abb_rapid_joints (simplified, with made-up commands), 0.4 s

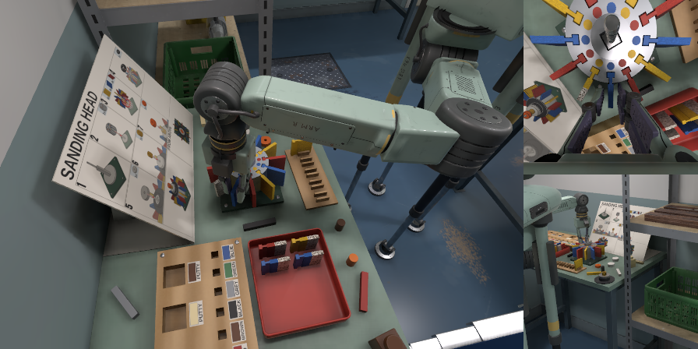R joints -39 102 85 85 79 96 95, 790 -41 881, 0 0 -100, -62 79 0, 22. Torso joints 587. Base. Camera 939 286 1392, -34 -51 -79, -83 56 0
MoveAbsJ [-39.3,101.7,84.7,84.8,78.6,96.3,95.1], v10, fine, tool0;
g_MoveTo 22.0;
Set_torso [586.5];
Set_base [0.0,0.0,0.0];

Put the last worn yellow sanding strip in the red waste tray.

MoveAbsJ [-39.1,102.8,83.9,84.0,77.7,97.4,95.4], v20, fine, tool0;
Set_base [-0.1,0.0,0.0];
